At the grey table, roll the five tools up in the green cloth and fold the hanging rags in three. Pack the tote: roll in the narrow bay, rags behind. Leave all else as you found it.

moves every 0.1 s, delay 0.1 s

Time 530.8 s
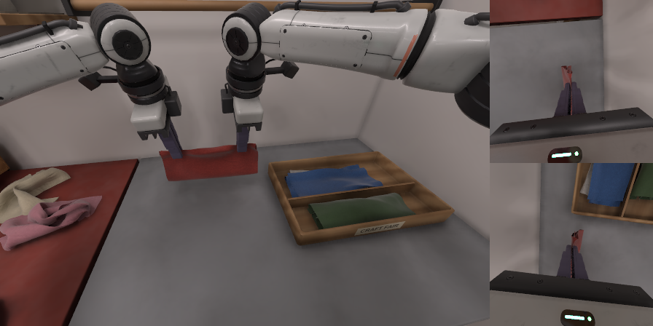C537 R496564360495595532516532407004e561506297 L456565354501595531484469594004e397520290

R502493501 L502493501500500499500
R502496501 L501496500
hold
R500500500
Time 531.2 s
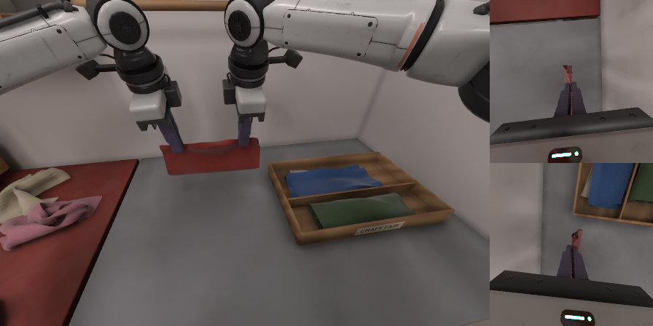C537 R496562360495595531516532406004e561506297 L456562354502595531484469594004e397519290

hold
hold
hold
R500500500499500500500
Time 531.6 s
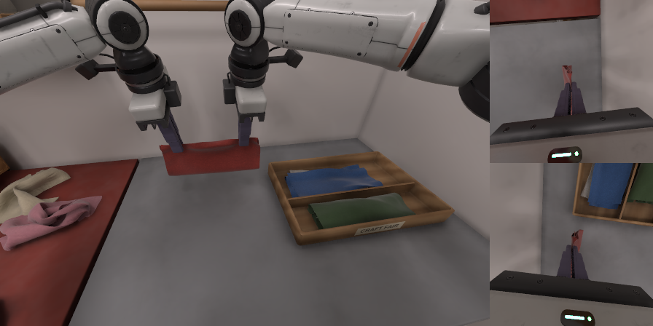C537 R496562360495595531516532406004e561506297 L456562354502595532484469594004e397519290

hold
hold
hold
hold
